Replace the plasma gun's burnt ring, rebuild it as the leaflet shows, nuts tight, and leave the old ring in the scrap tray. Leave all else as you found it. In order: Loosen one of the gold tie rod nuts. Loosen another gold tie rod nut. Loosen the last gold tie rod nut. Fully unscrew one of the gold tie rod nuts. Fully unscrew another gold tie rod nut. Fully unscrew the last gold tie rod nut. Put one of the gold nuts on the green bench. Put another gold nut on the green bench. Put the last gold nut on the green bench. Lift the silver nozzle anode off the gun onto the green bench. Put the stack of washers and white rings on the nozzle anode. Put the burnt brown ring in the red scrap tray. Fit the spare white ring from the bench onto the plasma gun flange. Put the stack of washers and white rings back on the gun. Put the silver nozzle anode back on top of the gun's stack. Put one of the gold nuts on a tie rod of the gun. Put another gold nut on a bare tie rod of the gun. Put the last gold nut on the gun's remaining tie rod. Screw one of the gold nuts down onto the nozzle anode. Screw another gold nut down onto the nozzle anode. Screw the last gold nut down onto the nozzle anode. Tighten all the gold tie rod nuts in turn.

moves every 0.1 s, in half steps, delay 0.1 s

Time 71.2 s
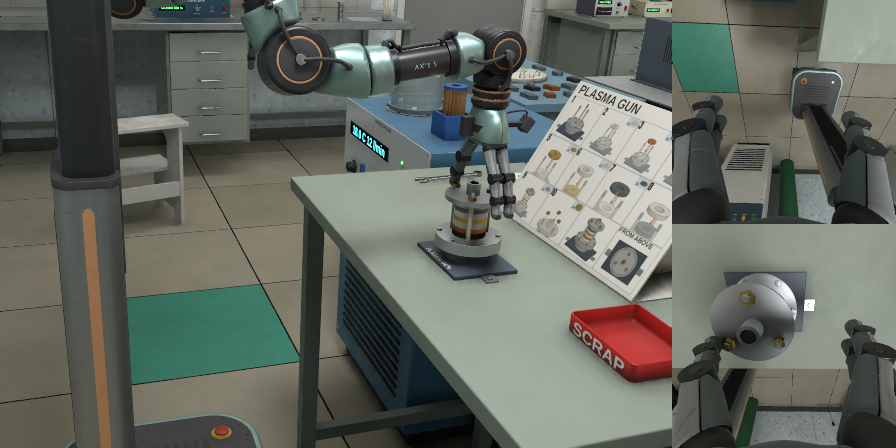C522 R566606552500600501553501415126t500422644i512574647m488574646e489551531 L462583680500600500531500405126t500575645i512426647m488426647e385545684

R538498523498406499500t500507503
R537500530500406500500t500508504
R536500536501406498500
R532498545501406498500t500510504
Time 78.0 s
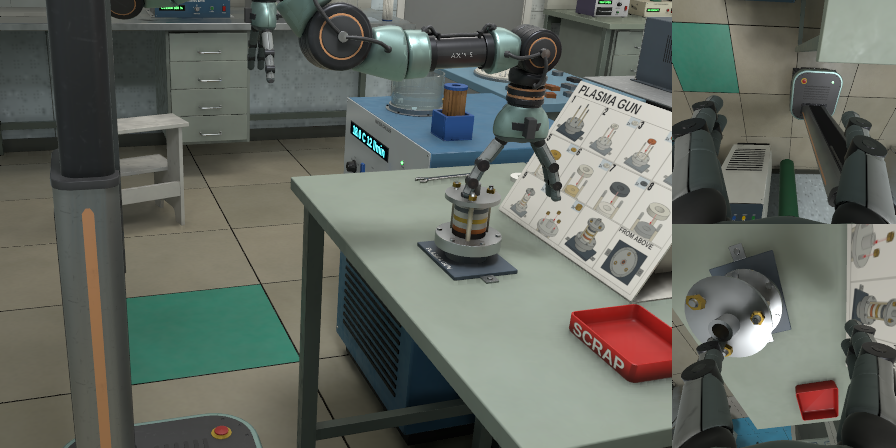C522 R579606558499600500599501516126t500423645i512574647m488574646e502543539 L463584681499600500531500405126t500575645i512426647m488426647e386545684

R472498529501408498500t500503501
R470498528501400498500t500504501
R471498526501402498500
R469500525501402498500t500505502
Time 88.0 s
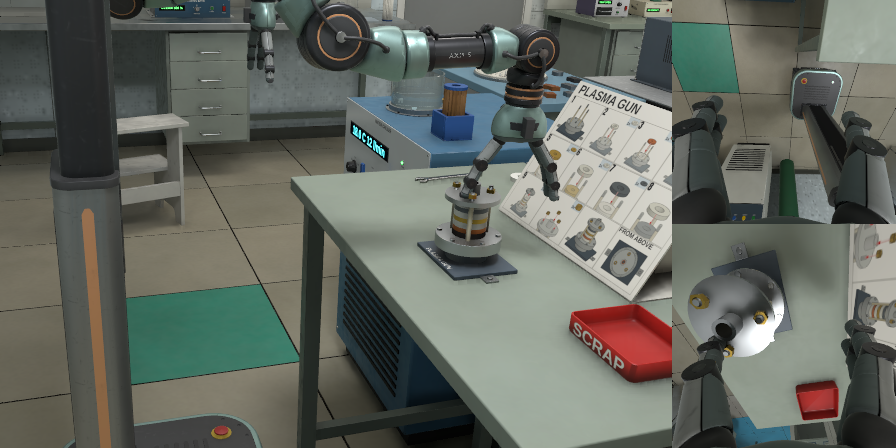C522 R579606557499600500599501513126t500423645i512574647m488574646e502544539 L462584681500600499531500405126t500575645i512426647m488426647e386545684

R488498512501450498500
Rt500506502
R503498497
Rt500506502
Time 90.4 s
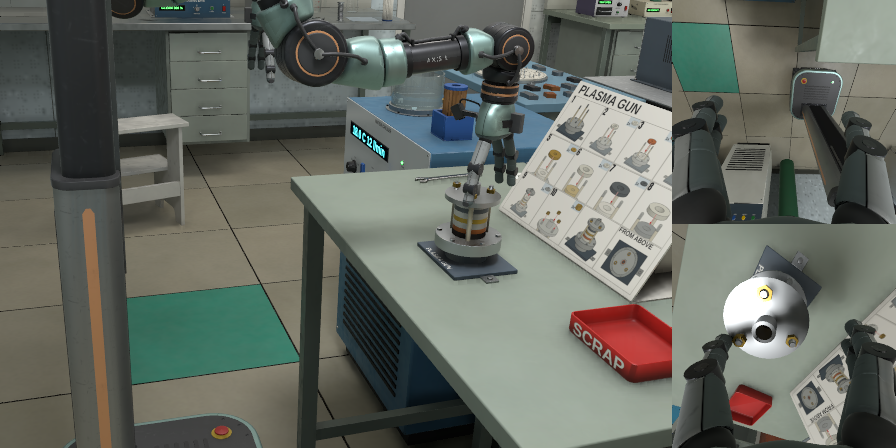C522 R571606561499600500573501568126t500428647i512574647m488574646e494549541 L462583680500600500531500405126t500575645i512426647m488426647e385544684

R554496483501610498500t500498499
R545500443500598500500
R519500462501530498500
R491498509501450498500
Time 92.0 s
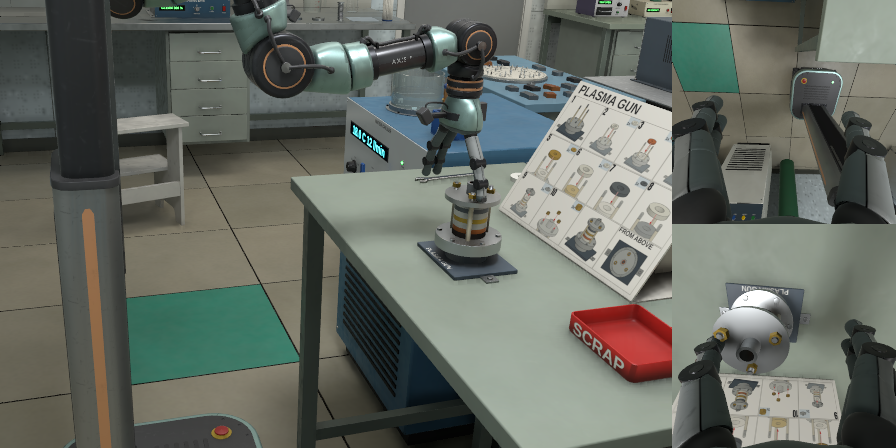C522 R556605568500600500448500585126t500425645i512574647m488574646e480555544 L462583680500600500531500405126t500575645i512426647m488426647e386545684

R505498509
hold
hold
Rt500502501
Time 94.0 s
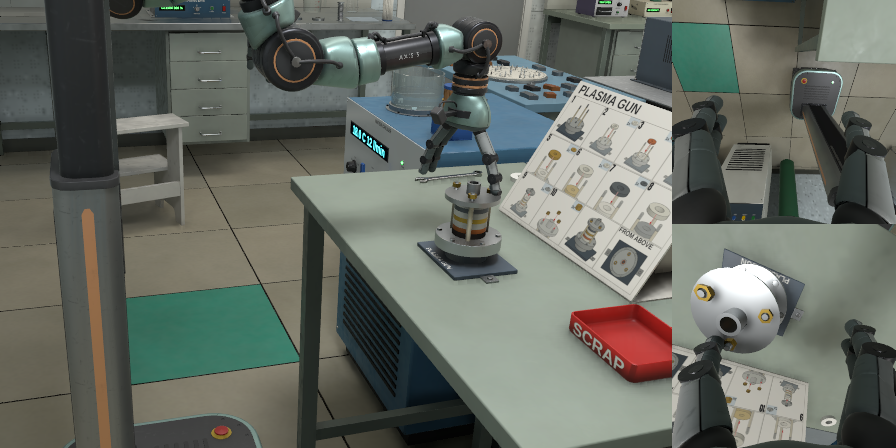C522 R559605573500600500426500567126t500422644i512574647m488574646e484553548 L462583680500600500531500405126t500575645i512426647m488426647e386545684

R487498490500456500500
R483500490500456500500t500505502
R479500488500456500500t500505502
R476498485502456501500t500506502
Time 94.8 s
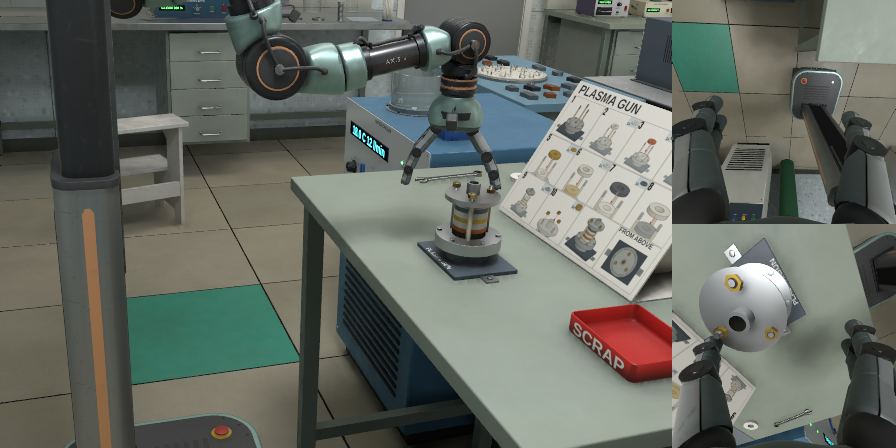C522 R554605567501600501400501509126t500421644i512574647m488574646e478555542 L462583681500600500531500405126t500575645i512426647m488426647e385545684

R479502464499466502500t500511504
R474504495498502504500t500511504
R475504531500540504500t500511504
R517502554500558504500
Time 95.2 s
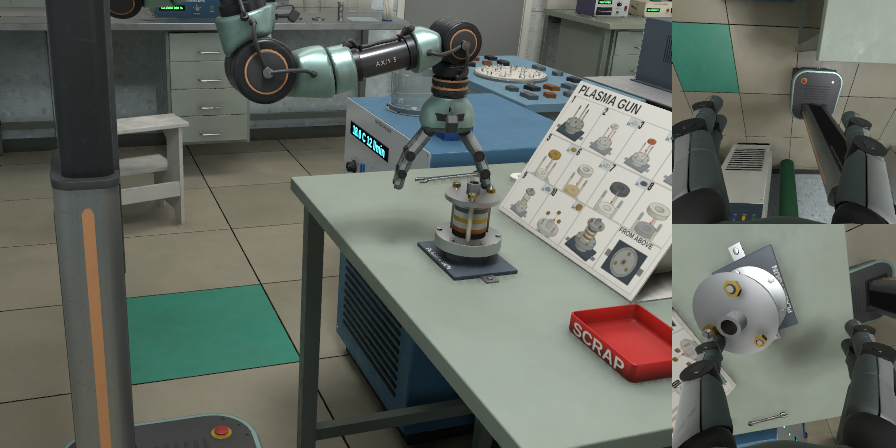C522 R549605568501600501400501508126t500428646i512574647m488574646e474556542 L462583680500600500531500405126t500575645i512426647m488426647e385545684

R562500556499560502500t500504502
R572502515499560502500
R555502470501560503500t500498499
R503500464502558501500t500497499
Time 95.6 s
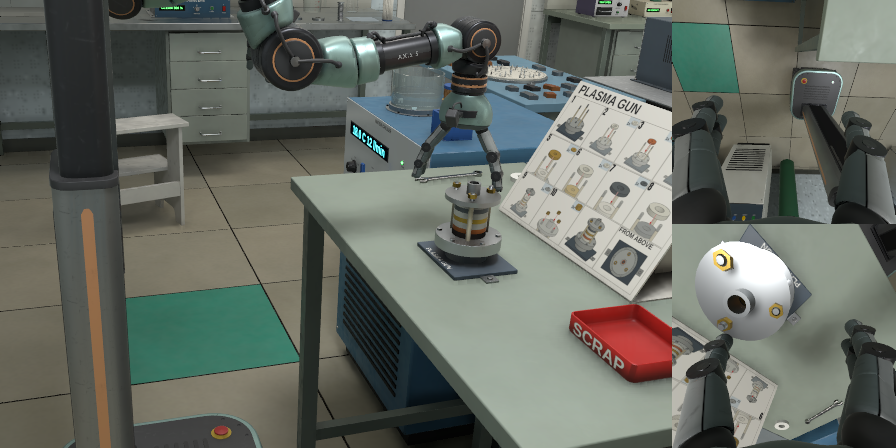C522 R562606572499600500414500550126t500431648i512574647m488574646e487552547 L462584681500600499531500405126t500575645i512426647m488426647e386545684

R462498487501558498500t500496498
R471498520500560500500t500497499
R505500544499552502500
R515500531499516502500
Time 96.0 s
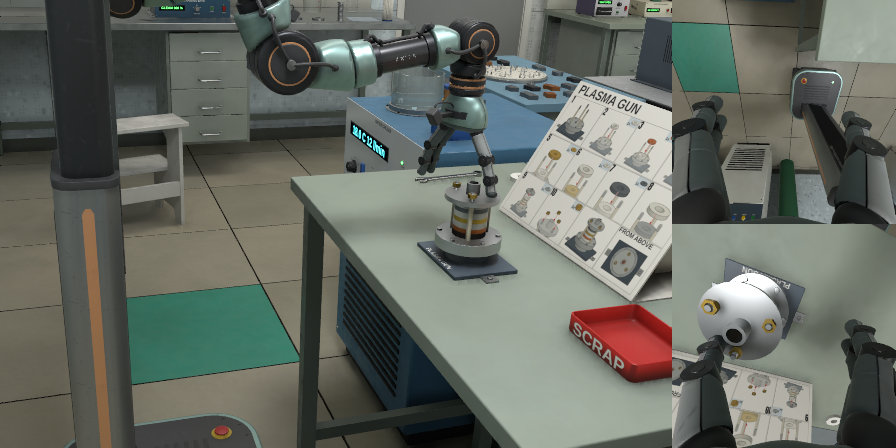C522 R559605574500600500441500581126t500425646i512574647m488574646e485552549 L461583680500600500531500405126t500575645i512426647m488426647e385544684

R505500502502480501500
R498500486503460499500
R493498486503454499500
R488498488502454501500
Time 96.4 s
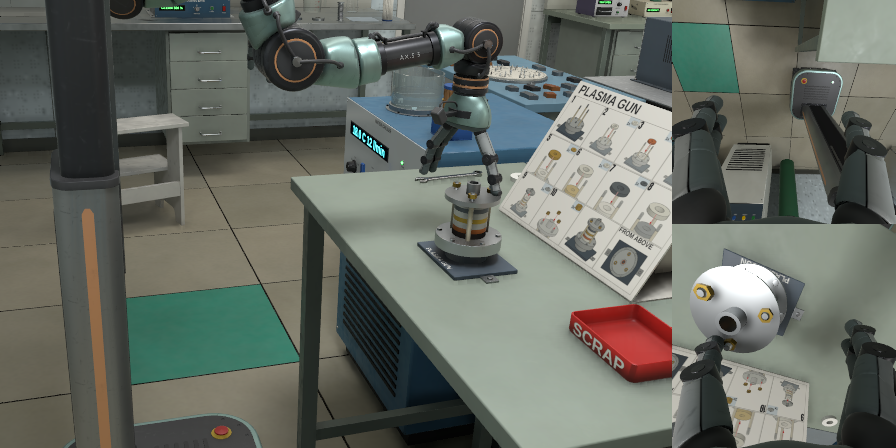C522 R560606573500600500429500570126t500423645i512574647m488574646e485552549 L463583680500600500531500405126t500575645i512426647m488426647e386545684

R484498491502454501500t500504501
R482498492500454500500t500504502
R480500491500456500500t500505502
R478500486502456501500t500506502
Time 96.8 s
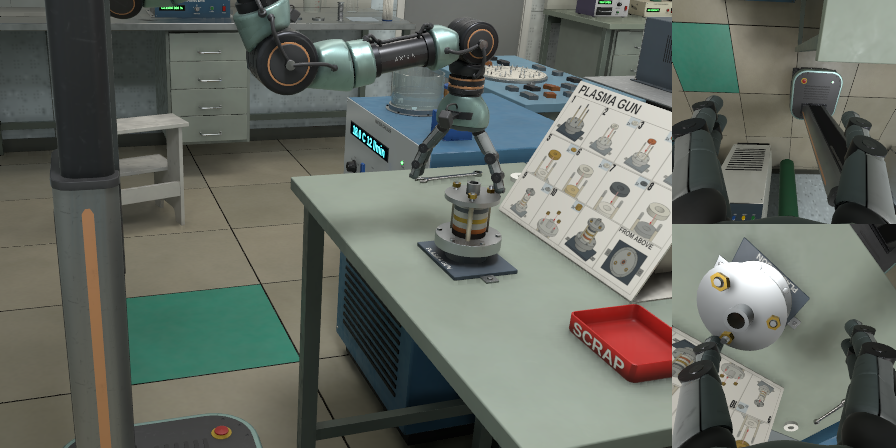C522 R558605571500600500410500544126t500422644i512574647m488574646e482554547 L462583680500600500531500405126t500575645i512426647m488426647e386545684

R474498480502456501500t500507503
R472498474500456500500t500508503
R474500471499456502500t500509504
R477502463499456502500t500510504
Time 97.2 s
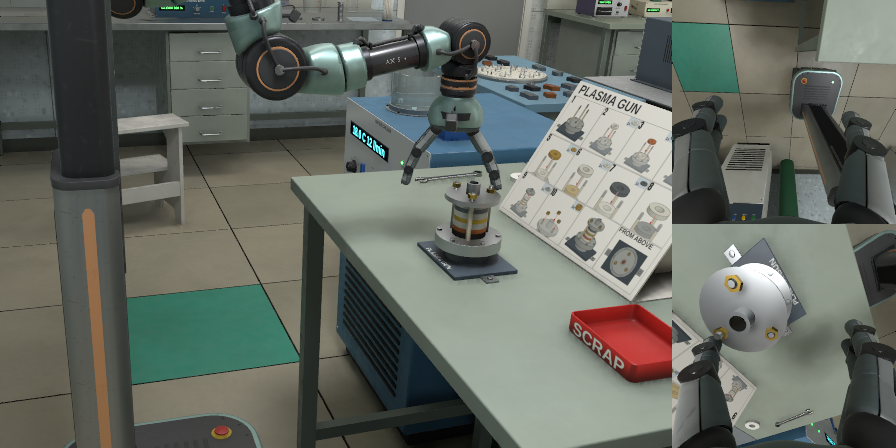C522 R554605567501600501400501509126t500421644i512574647m488574646e478555542 L462583680500600500531500405126t500575645i512426647m488426647e385544684

R478502466499466502500t500511504
R471504496498500504500t500512505
R473504530500538504500t500513505
R516502553501558503500t500511504
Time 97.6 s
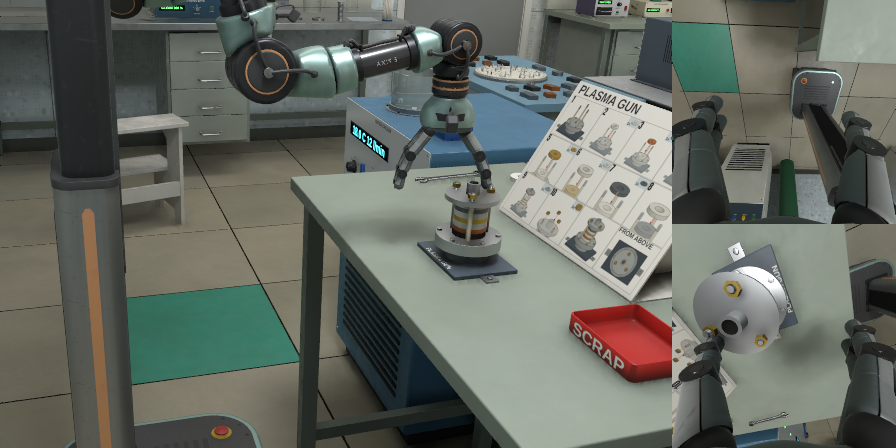C522 R550605566501600501400501502126t500424645i512574647m488574646e475556540 L462583681500600500531500405126t500575645i512426647m488426647e385544684

R562500558499560502500t500507502
R571502517499558502500t500502501
R553502469501558503500t500499500
R504500462502558501500t500497499
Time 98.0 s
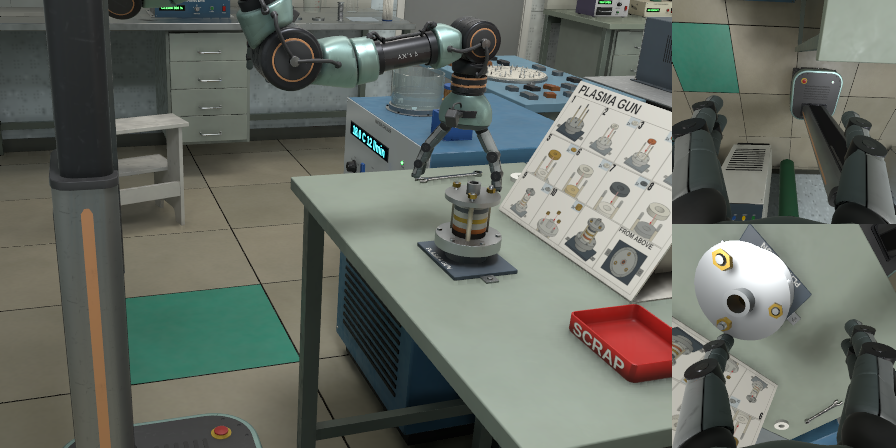C522 R562606572500600500413500550125t500432648i512574647m488574646e487552547 L462584681500600499531500405126t500575645i512426647m488426647e386545684

R462498487500558500500t500496499
R471498520500558500500t500498499
R503500543500554500500
R513500530501518503500t500501500
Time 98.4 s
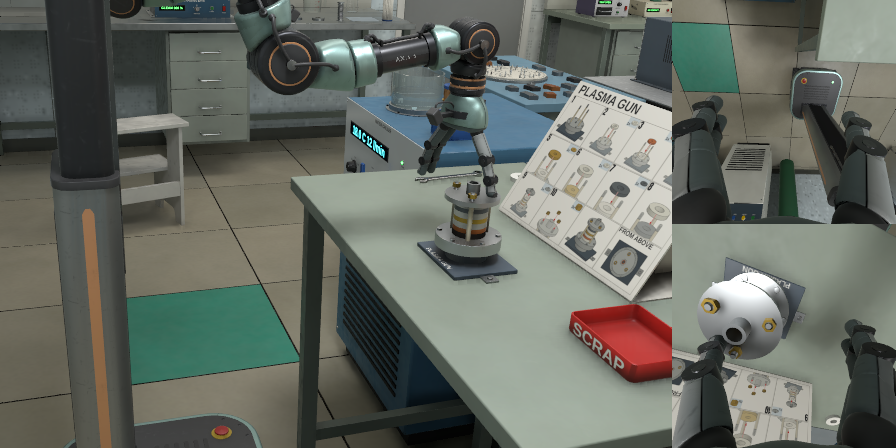C522 R559605574501600500442500581126t500426646i512574647m488574646e484553549 L461583680500600500531500405126t500575645i512426647m488426647e385544684

R505500502501480503500
R499500487503460499500
R493498486503454499500
R487498490502454501500
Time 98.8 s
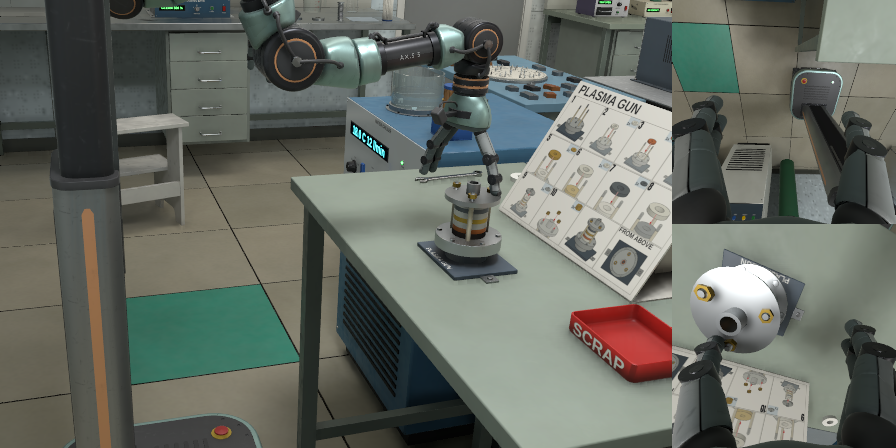C522 R560606573500600500426500567126t500424645i512574647m488574646e484553548 L463583680500600500531500405126t500575645i512426647m488426647e386545684

R485498493500456500500t500503502
R484498493500454500500
R480498491502454501500t500505502
R477498488502456501500t500506503
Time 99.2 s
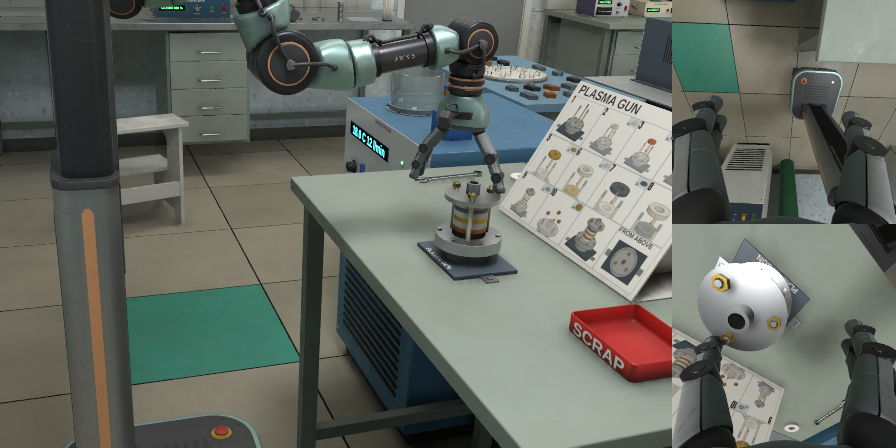C522 R557605571500600500409500541126t500421644i512574647m488574646e482554546 L462583680500600500531500405126t500575645i512426647m488426647e386545684

R475500482502456501500t500507503
R474500475500456500500t500508503
R472500470500456500500t500510504
R474500464499456502500
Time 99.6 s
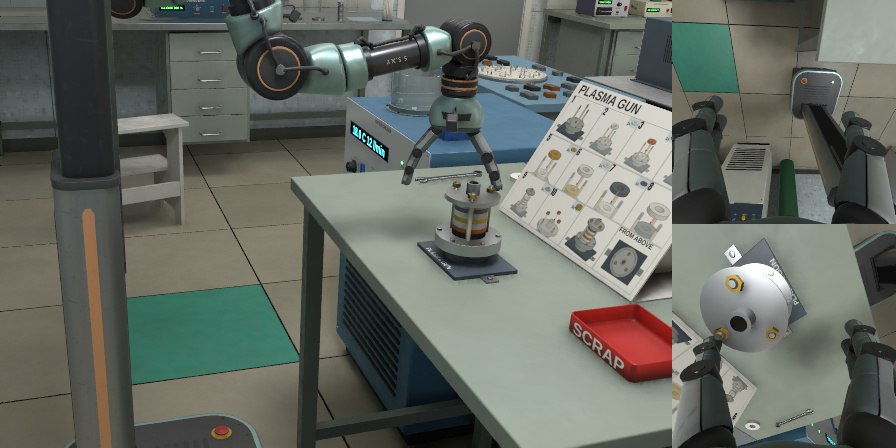C522 R554605567501600501401501510126t500420643i512574647m488574646e478555542 L462583680499600500531500405126t500575645i512426647m488426647e385544684

R478502462499460502500t500512505
R484504471498476504500t500513505
Rt500514505
R491504487500500504500t500516506
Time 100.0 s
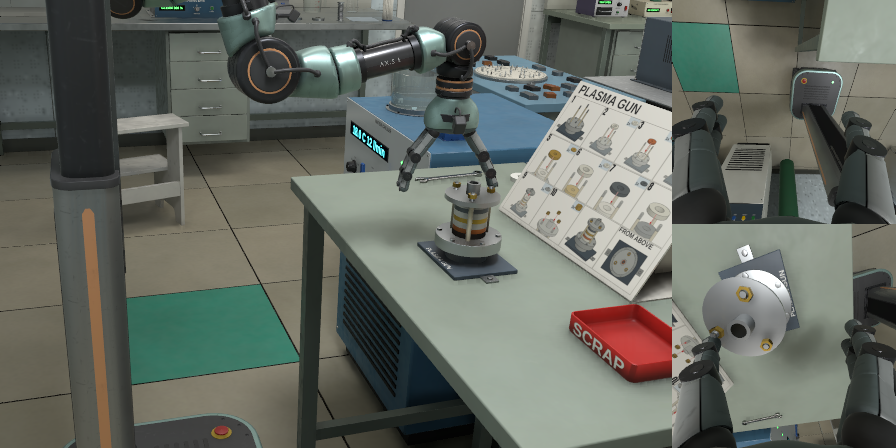C522 R553605563502600501401502490126t500420643i512574647m488574646e476556538 L462583681500600500531500405126t500575645i512426647m488426647e385544684

Rt500516506
R488506488t500516506
R486506492498508504500t500516505
R479506513498528504500
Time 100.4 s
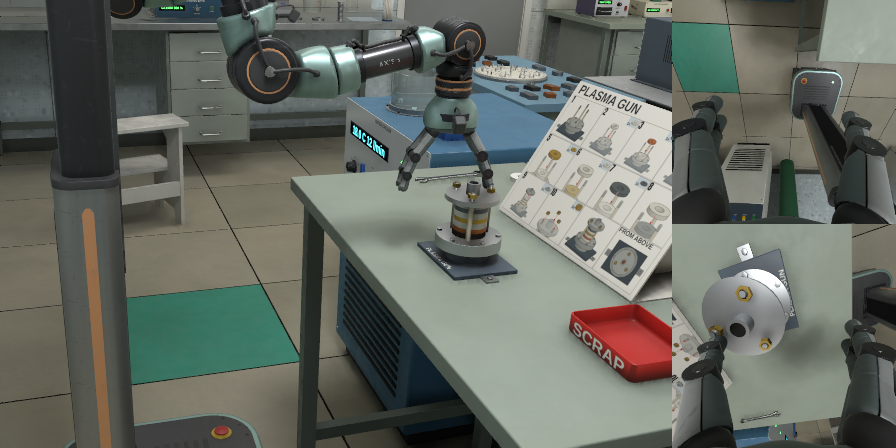C522 R552605564502600502400502490126t500426646i512574647m488574646e476556537 L462584681500600500531500405126t500575645i512426647m488426647e385545684

R477506536498550505500
R514504552498560505500t500512504
R558500557501560503500t500505502
R571502517501558503500t500501501
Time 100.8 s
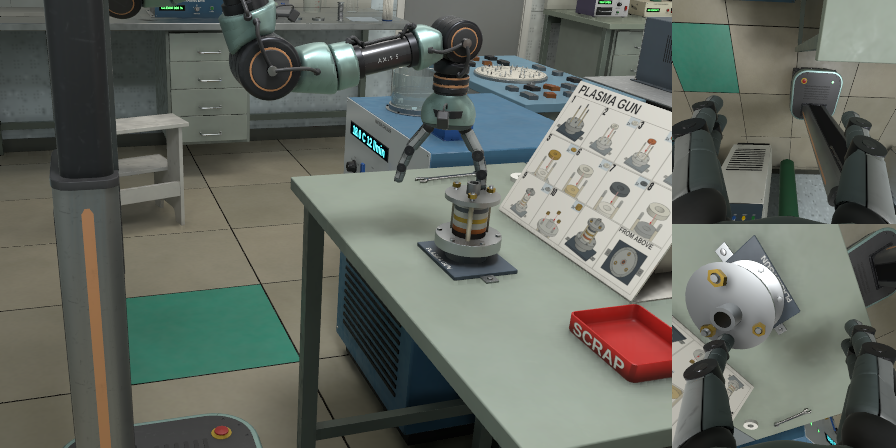C522 R555605573501600500405501530122t500435649i512574647m488574646e480554548 L462583680500600500531500405126t500575645i512426647m488426647e386545684

R555504470501558503500t500497499
R505504465501558503500t500494498
R463500485502558501500t500494498
R469498519500558500500t500496499
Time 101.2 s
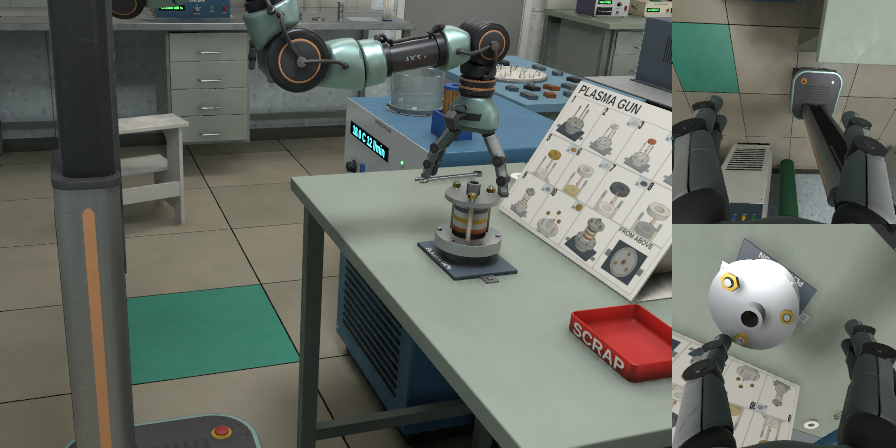C522 R560605570500600500426500567126t500428646i512574647m488574646e483553545 L463583680499600500531500405126t500575645i512426647m488426647e385545684

R502500540499552502500
R514500528501518503500t500499500
R504500500502480501500
R497500488503460499500
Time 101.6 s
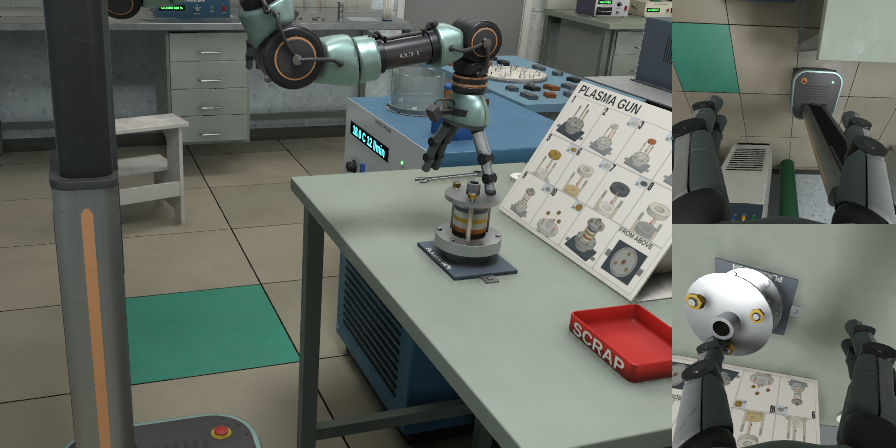C522 R560605575500600500440500580126t500423645i512574647m488574646e485552550 L462583681500600500531500405126t500575645i512426647m488426647e385545684

R493500486503454499500t500503501
R490498489502454501500
R486498492500454500500t500504501
R484498493500454500500
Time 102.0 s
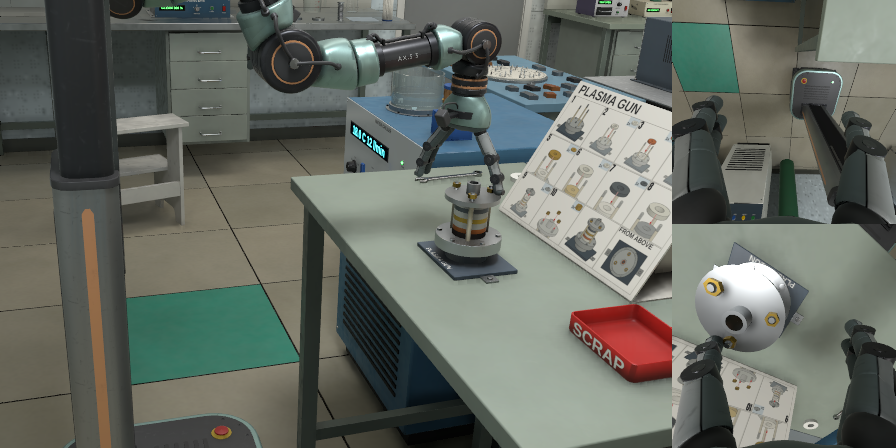C522 R559605572500600500416500555126t500422644i512574647m488574646e483553547 L462583680500600500531500405126t500575645i512426647m488426647e386545684

R480498491502456501500t500506502
R476498485502456501500
R474500480500456500500t500507503
R472500474500456500500
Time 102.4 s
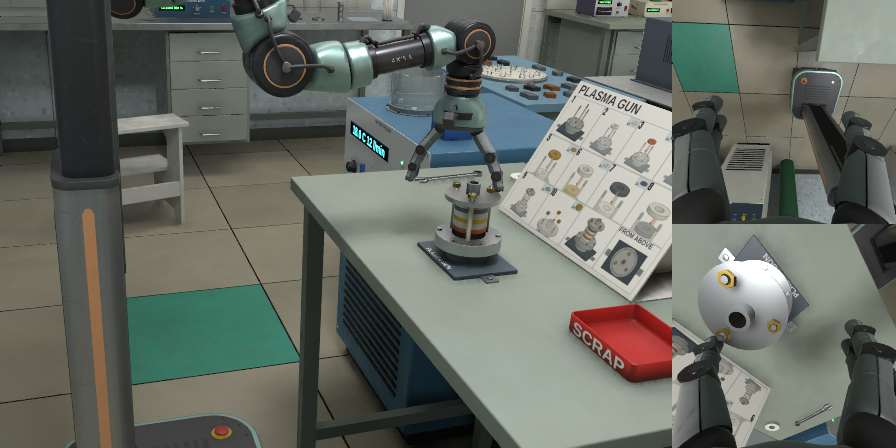C522 R556605570501600500403500525126t500422644i512574647m488574646e480555544 L463583680499600500531500405126t500575645i512426647m488426647e385545684

R472500470499458502500t500508503
R475500463499458502500t500510504
R477500463499464502500
R470502493499500502500t500512505
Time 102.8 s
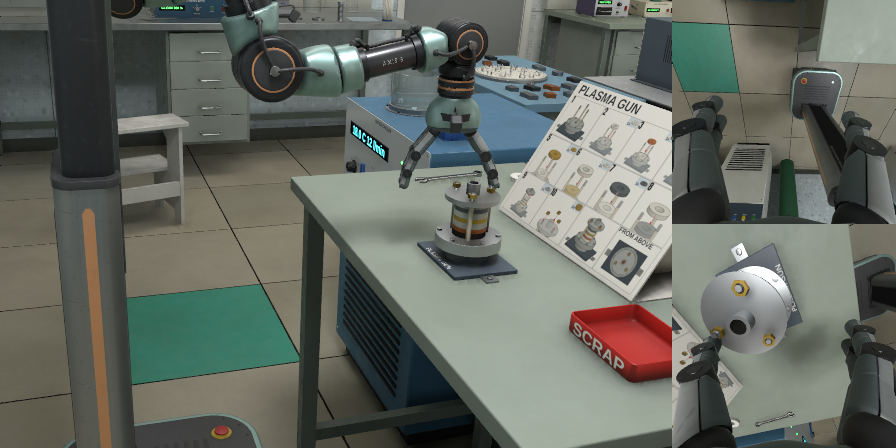C522 R553605565501600501400501498126t500420643i512574647m488574646e477556540 L462583681500600500531500405126t500575645i512426647m488426647e385544684

R473504530500538504500t500513505
R515506555500558504500t500512505
R563500559499562502500t500506502
R572502515499558502500t500502501
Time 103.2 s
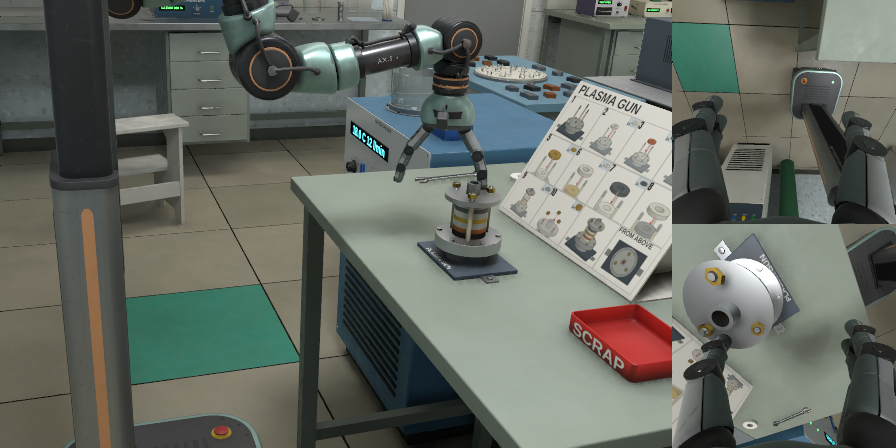C522 R556605574501600500405501531125t500432648i512574647m488574646e481554549 L462583680500600500531500405126t500575645i512426647m488426647e386545684

R553502469501558503500t500499500
R504500462502560501500t500497499
R462498487501558498500t500496498
R471498520500558500500t500498499
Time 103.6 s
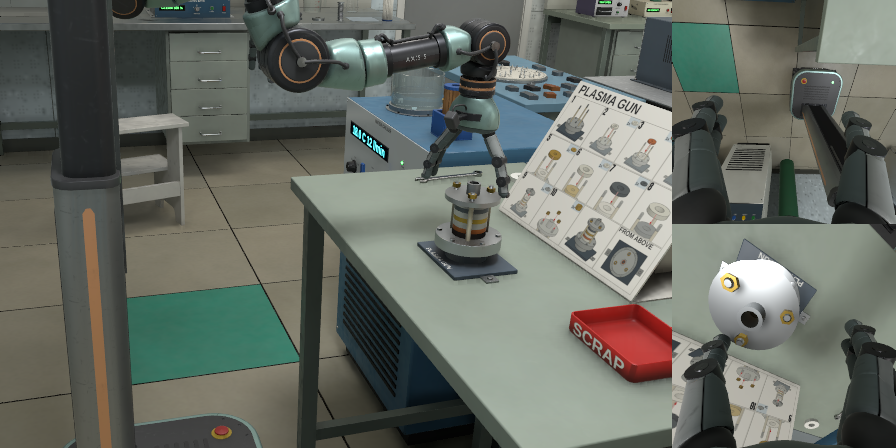C522 R560605570501600500427500568126t500427646i512574647m488574646e483553546 L463583680499600500531500405126t500575645i512426647m488426647e385544684

R503500543501552503500t500499500
R514500528501516503500
R506500501500478500500
R497500488501460498500
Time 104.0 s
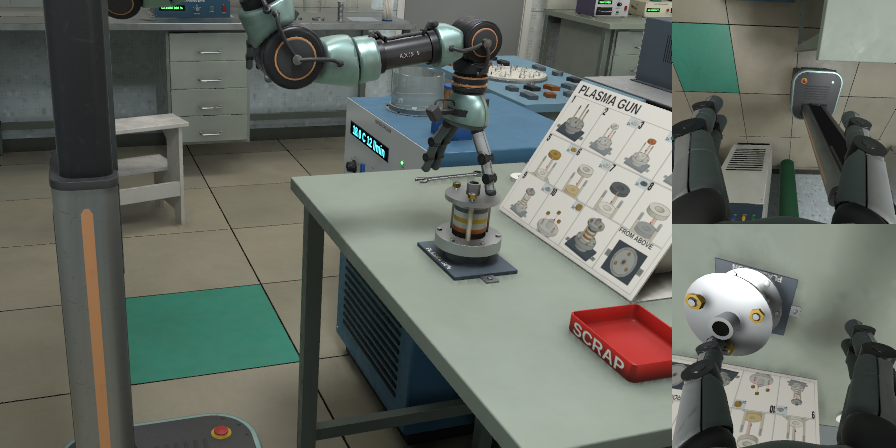C522 R560606575500600500437500578126t500423645i512574647m488574646e485552549 L462583681500600500531500405126t500575645i512426647m488426647e386545684

R493498486503456499500
R488498488502456501500t500504501
R484498491502454501500t500504501
R484498493502454501500t500505501
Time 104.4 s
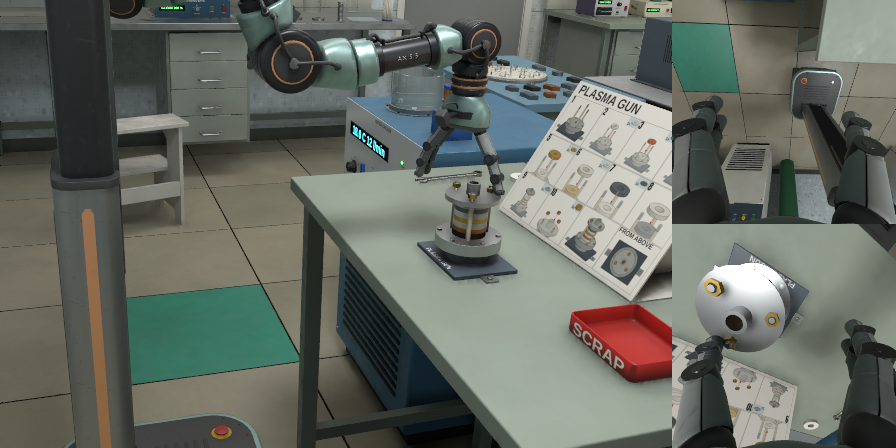C522 R559606572500600500419500558126t500422644i512574647m488574646e484553548 L462583680500600500531500405126t500575645i512426647m488426647e386545684

R482498492500454500500t500506502
R477498488500454500500
R473498481500456500500t500507503
R472500474500456500500
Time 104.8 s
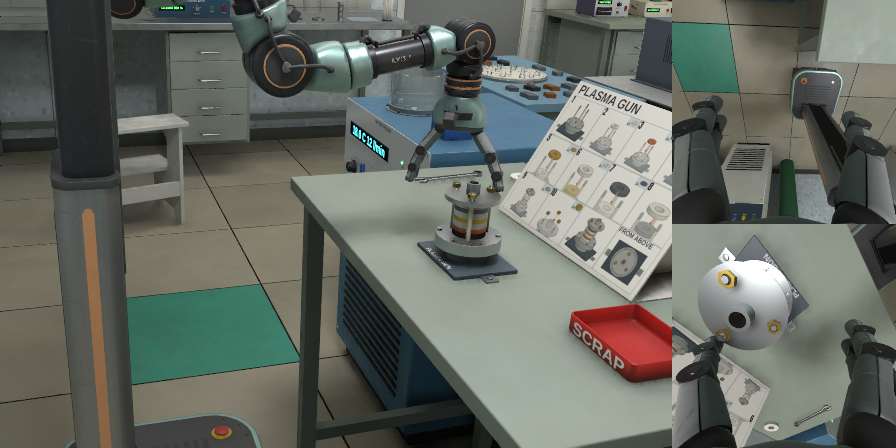C522 R556605570500600500403500526126t500422644i512574647m488574646e480555545 L463583680499600500531500405126t500575645i512426647m488426647e385545684

R472500470500456500500t500508504
R475500463499458502500t500510504
R477500463499466502500t500511505
R473502492499502502500t500512505
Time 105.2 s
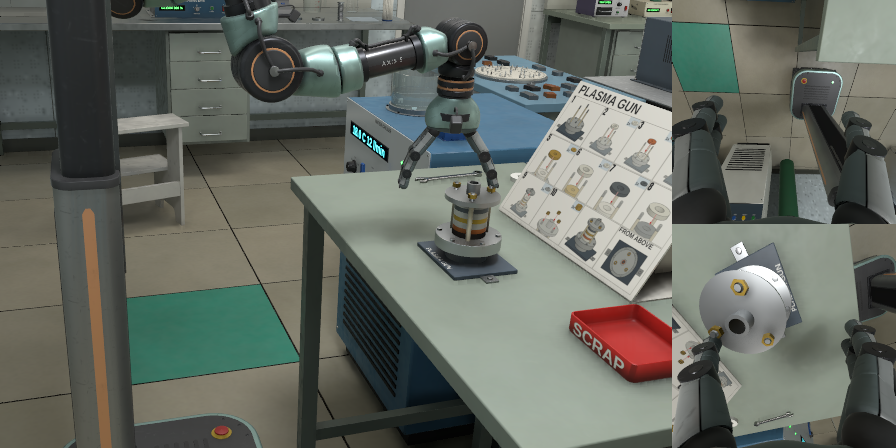C522 R552605565501600501400501494126t500421644i512574647m488574646e476556539 L462583681500600500531500405126t500575645i512426647m488426647e385544684

R474504528498540504500t500512505
R516504551498558504500t500511504
R563500559499560502500t500505502
R573502517501560503500t500501500
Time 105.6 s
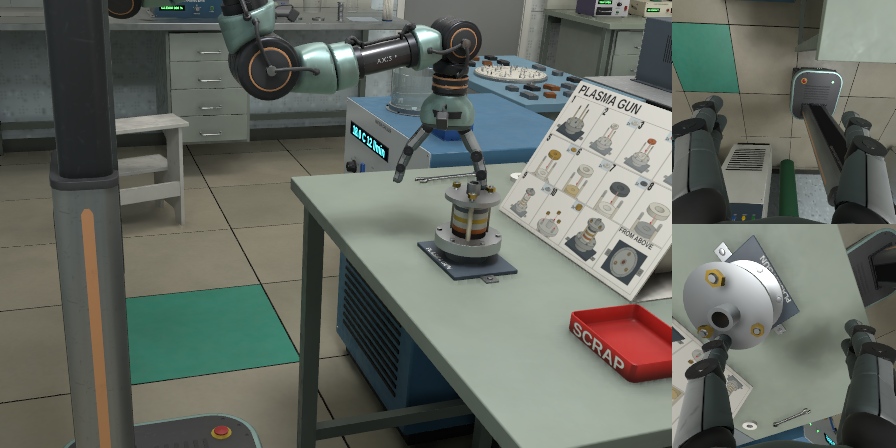C522 R555605574501600500405501530125t500432648i512574647m488574646e481554549 L462583680500600500531500405126t500575645i512426647m488426647e386545684

R555502470501558503500t500498499
R504500462500558500500t500496499
R462498487501558498500t500496498
R471496520500560500500t500497499
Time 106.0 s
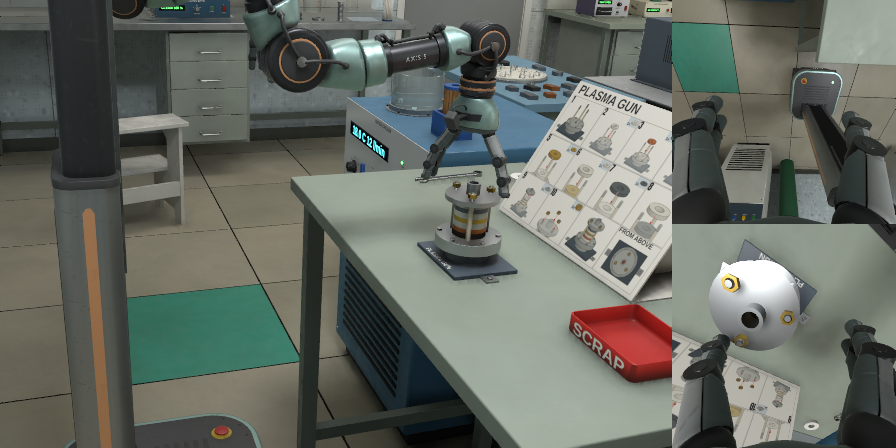C522 R560605570500600500426500568126t500426646i512574647m488574646e483553546 L463583680499600500531500405126t500575645i512426647m488426647e385544684

R503498543502552501500t500499500
R516500529502516501500
R504502500500478500500
R497500488500460500500
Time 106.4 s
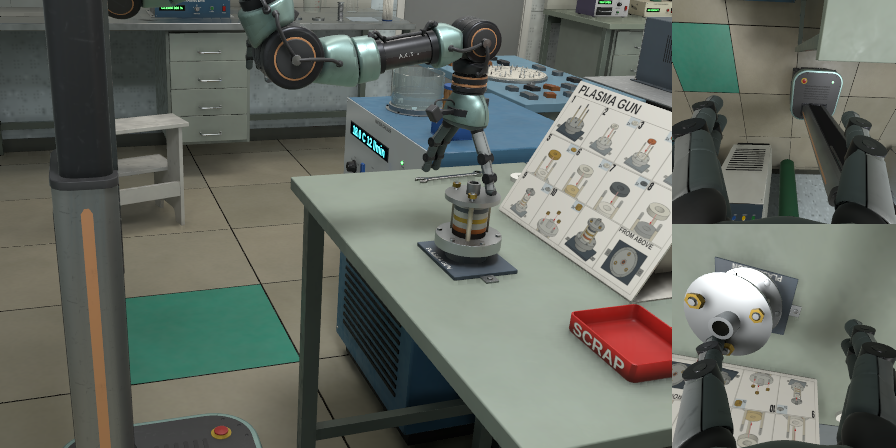C522 R560606575500600500437500578126t500422645i512574647m488574646e485552549 L462583681500600500531500405126t500575645i512426647m488426647e386545684

R493498486502456501500t500504501
R488498488502456501500t500505501
R486498492502454501500t500505501
R484498493502454501500
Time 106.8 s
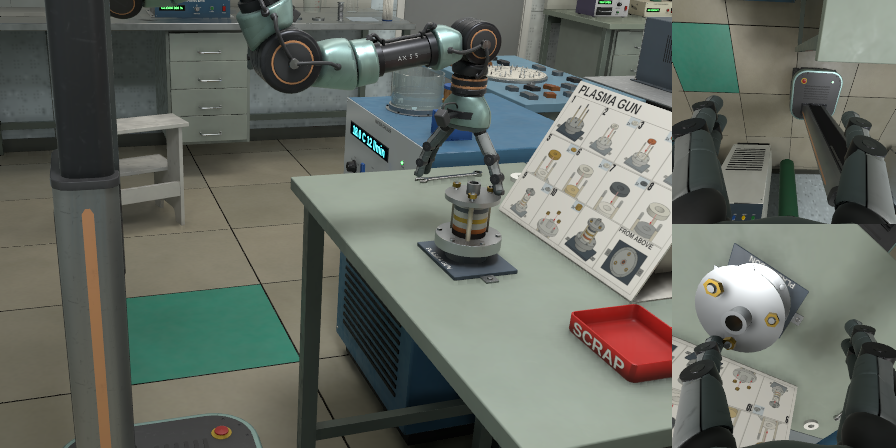C522 R559606572500600500416500555126t500422644i512574647m488574646e483553547 L462583680500600500531500405126t500575645i512426647m488426647e386545684

R480498491500456500500t500506502
R477498488500456500500t500507503
R473498481500456500500
R471498476500456500500t500508504
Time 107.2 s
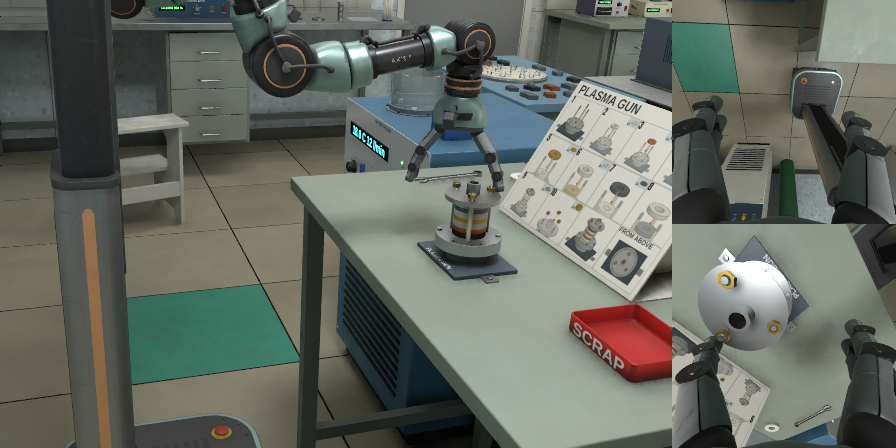C522 R556605569500600500403500526126t500421643i512574647m488574646e480555545 L463583680499600500531500405126t500575645i512426647m488426647e385545684

R472500470502456501500t500510504
R475500463501456503500t500511505
R479500458499462502500t500513505
R484502467497478501500
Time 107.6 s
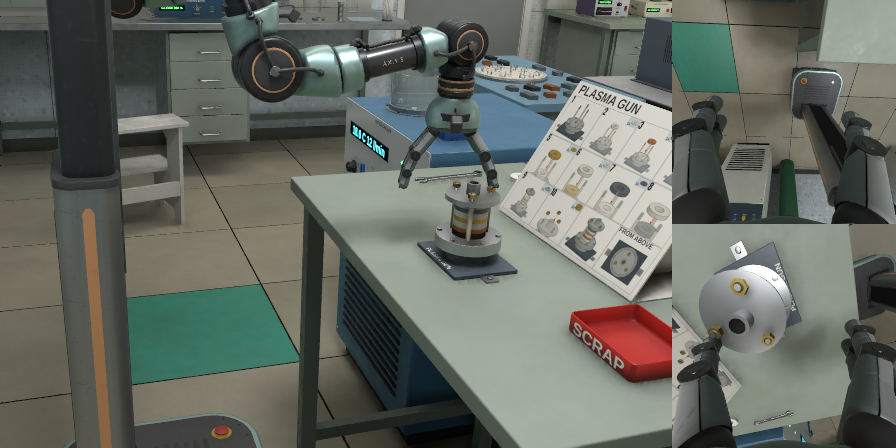C522 R553605565501600501400501497126t500421644i512574647m488574646e477556540 L462584681500600500531500405126t500575645i512426647m488426647e385544684

Rt500513505
hold
hold
Rt500503501
